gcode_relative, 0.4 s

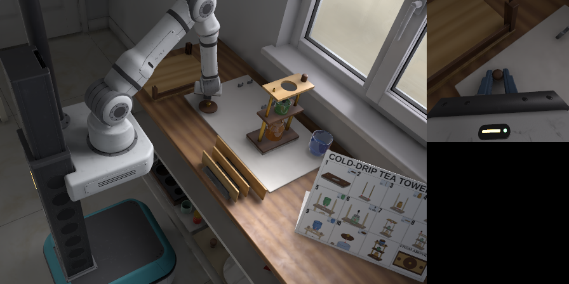R 564 196 790, 36 56 -74, 84 -54 0, 21. Base. Camera -242 -906 1884, 44 54 -71, 84 -53 11

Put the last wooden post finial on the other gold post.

G91 G1 X-2.4 Y-24.3 Z48.5 A0.3 B0.5 C-1.5 S0.0
